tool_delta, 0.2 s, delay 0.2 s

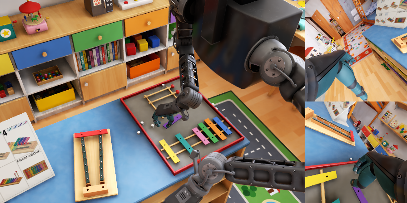R 57 1097 950, -1 100 5, -96 -2 28, 26, tips 15 27 124, 23 67 125, 6 68 126, -10 40 66. L 75 932 444, 0 100 0, 86 0 50, 96, tips 15 12 123, 21 -106 124, 4 -106 125, -13 -107 122. Camera 1171, 1 71 71, 100 -1 0

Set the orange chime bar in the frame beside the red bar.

R466409502498503463500t500500500i500500500m500500500r500500499 L500500500500500500500
